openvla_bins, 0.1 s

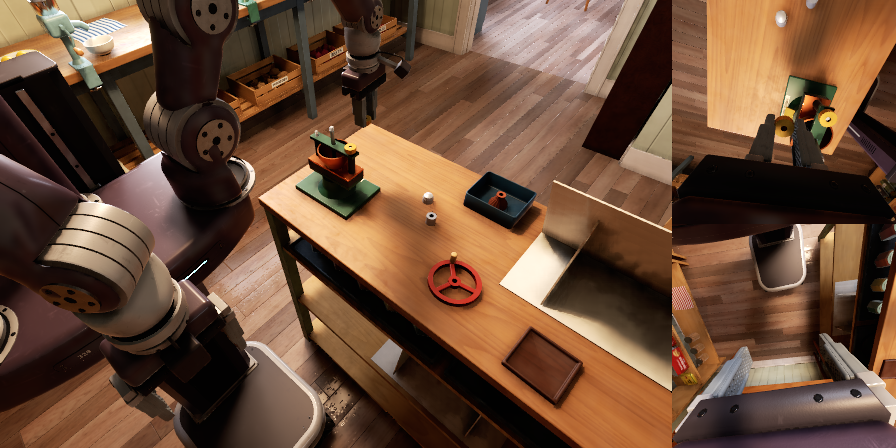R -160 173 436, 7 66 75, 66 -59 46, 94. L 69 -249 863, 9 65 75, -65 61 -45, 27. Base. Camera 693, -7 -66 -75

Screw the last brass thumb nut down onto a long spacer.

128 128 128 128 128 128 255 109 123 126 124 99 94 2 128 128 128
